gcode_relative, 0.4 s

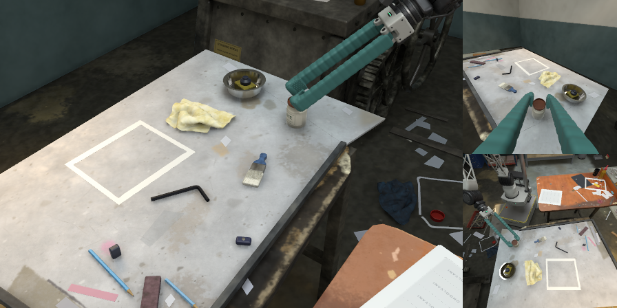R 798 418 95, 37 69 -63, 88 -47 0, 46. Camera -33 1124 793, 66 -39 -64, -54 -84 -3

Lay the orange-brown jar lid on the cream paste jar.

G91 G1 X-0.4 Y-0.1 Z-0.3 A0.0 B0.0 C0.0 S65.3
